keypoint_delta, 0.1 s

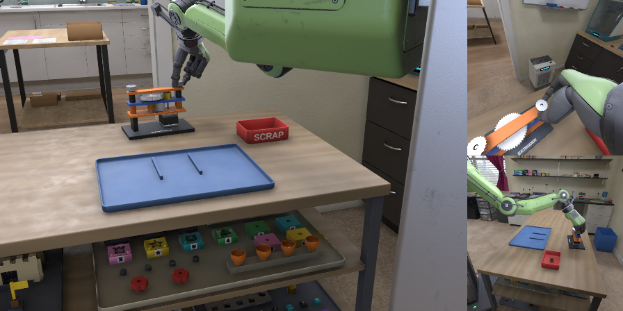R -137 259 1217, -39 91 11, 48 11 87, 15, tips 13 25 125, 16 66 125, 7 45 64, -10 42 57. Base. Camera 1245, 0 36 93, 100 1 0

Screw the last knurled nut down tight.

R472492522558516451543517466t501497499i500505500m500499501r500499501 B500500500
